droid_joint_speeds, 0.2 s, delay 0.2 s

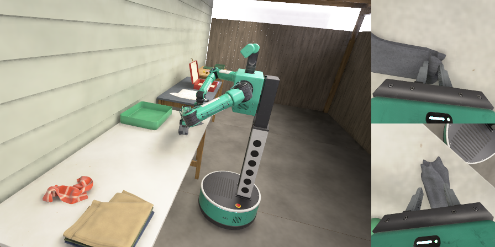R joints 86 41 -118 120 -109 65 -144, 442 -171 81, 0 0 -100, -74 68 0, 50. L joints 59 35 -90 104 61 -79 87, 493 119 15, 0 -1 -100, -25 97 -1, 24. Torso joints 718. Base. Camera 76 1769 845, 22 -89 -40, -95 -28 10

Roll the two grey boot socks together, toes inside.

[0.00, 0.00, 0.00, 0.00, 0.00, 0.00, 0.00, 0.55, -0.01, -0.01, 0.01, -0.01, 0.00, 0.02, -0.01, 0.87, 0.000, 0.000, 0.000, 0.00]
